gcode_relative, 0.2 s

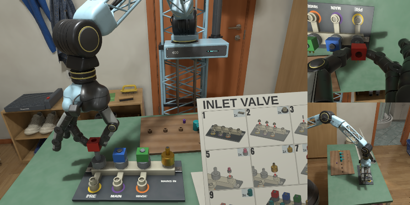R 867 -294 130, 1 -4 -100, 4 -100 4, 28, tips 0 -27 175, 30 94 176, 0 24 177, -30 94 176. Base. Camera 1335 -63 458, -90 -10 -42, -9 99 -6

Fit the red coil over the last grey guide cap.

G91 G1 X-0.5 Y0.4 Z-10.4 A0.0 B0.0 C0.0 S13.1
